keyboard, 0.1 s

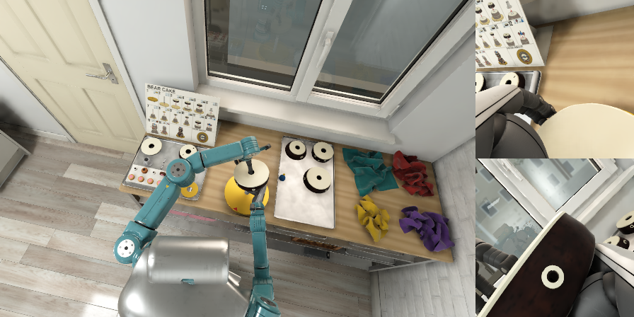R 127 1055 495, -60 7 80, 80 1 60, 48, tips 14 4 125, 15 90 126, 6 44 72. L 105 1022 527, 24 92 -32, 55 -40 -73, 74, tips 15 -2 124, 25 -91 126, 6 -91 125. Base. Camera 1263, 6 87 49, 100 -7 0

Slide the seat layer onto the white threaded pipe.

R> d1 f6 L> f6 x1 index -1 0 0
